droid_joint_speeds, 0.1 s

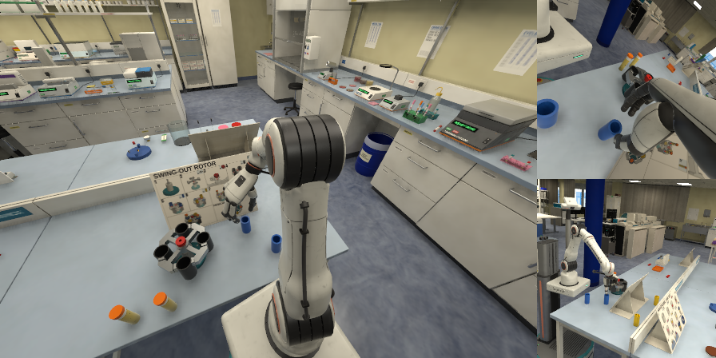R joints 19 15 113 6 91 -162, 464 -24 133, 0 2 -100, -19 98 2, 57, tips 21 28 176, 34 105 178, 9 106 178, -14 57 94, -30 55 84. Torso joints 537. Base. Camera 13 114 759, 63 -37 -68, -50 -86 0

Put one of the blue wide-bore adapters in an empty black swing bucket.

[0.03, 0.05, -0.03, -0.03, 0.01, 0.02, 0.59, 0.000, 0.000, 0.000, 0.000, 0.000, 0.000, 0.000, 0.000, 0.000, 0.000, 0.000, 0.000, 0.000, 0.000, 0.000, 0.000, 0.000, 0.000, 0.00]
